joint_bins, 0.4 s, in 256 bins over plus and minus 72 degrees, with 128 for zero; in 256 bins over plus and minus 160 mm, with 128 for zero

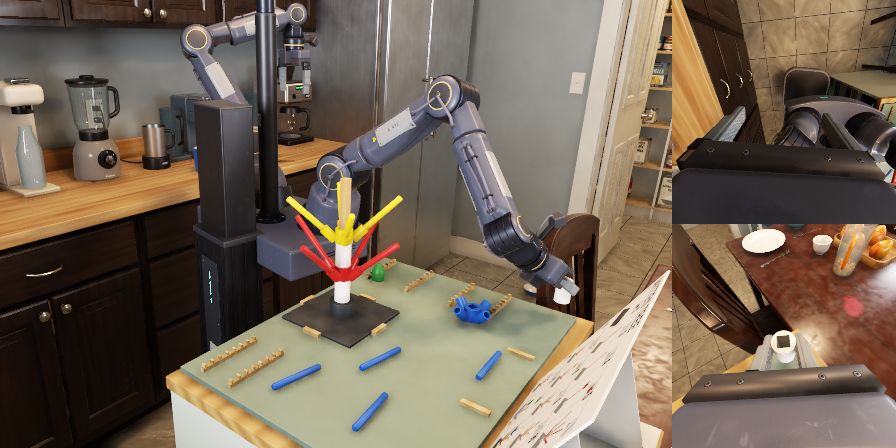R joints 73 35 -27 86 86 63 50, 215 -735 87, 75 -26 -61, -32 -95 0, 31. L joints -33 -18 -6 99 -21 107 22, 250 249 408, 0 0 -100, 0 -100 0, 110. Torso joints 585. Base. Camera -842 -1180 580, 63 70 -33, 75 -66 2

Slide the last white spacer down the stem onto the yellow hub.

121 103 123 141 114 129 139 0 128 128 128 128 128 128 128 255 128 128 128 128
